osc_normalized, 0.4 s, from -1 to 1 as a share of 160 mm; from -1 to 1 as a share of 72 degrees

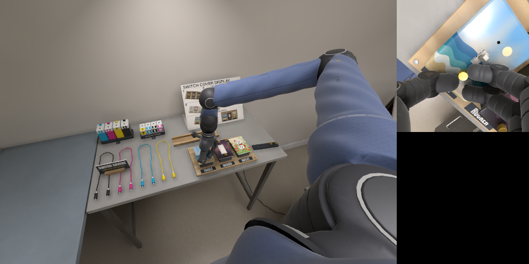R 578 -383 921, 1 1 -100, 49 -87 0, 6, tips 0 -16 159, 15 15 160, -15 10 160. Base. Head -32 43. Camera 126 -52 1638, 62 -38 -69, -53 -85 0

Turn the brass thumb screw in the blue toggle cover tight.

[0.000, 0.000, 0.000, 0.000, 0.000, 0.000, 1.00, 0.000, 0.053, -0.026, 0.000, -0.044, -0.011, 0.000, -0.014, -0.013, 0.000, 0.000, 0.000, 0.000, 0.000]
